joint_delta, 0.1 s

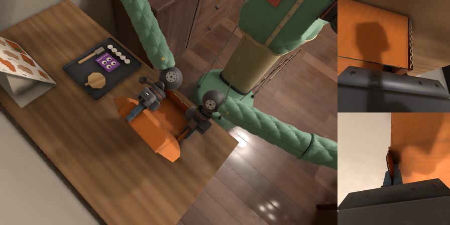R joints 94 38 -114 110 10 -71 16, 900 -129 167, 94 -6 -34, -34 2 -94, 2. L joints 74 36 -95 115 40 -77 82, 748 47 24, 53 -3 -85, 6 100 0, 9. Torso joints 620. Base. Camera 1078 120 866, -38 -21 -90, -67 74 11

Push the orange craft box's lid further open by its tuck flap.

R520506506516571506471515 L492499494502458500523491 T498 B500500500
